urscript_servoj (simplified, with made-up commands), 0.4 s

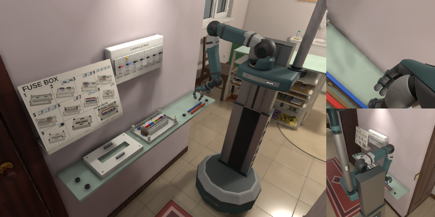R joints 90 74 126 -62 0, 76 -382 85, 0 -9 -100, 0 -100 9, 18, tips 15 30 125, 21 63 125, 4 63 125. Torso joints 888. Base. Camera 1336 339 936, -63 -54 -56, -66 75 3
servoj([1.5680, 1.2949, 2.1961, -1.0857, -0.0021])
rq_move(208)
set_thumb([0.015, 0.030, 0.125])
set_index([0.021, 0.063, 0.125])
set_middle([0.004, 0.063, 0.125])
set_torso([0.888])
set_base([0.000, 0.000, 0.0000])

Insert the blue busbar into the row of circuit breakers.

servoj([1.5670, 1.3173, 2.1767, -1.0891, -0.0016])
set_index([0.021, 0.063, 0.126])
set_middle([0.004, 0.064, 0.126])
set_base([0.000, 0.000, 0.0002])
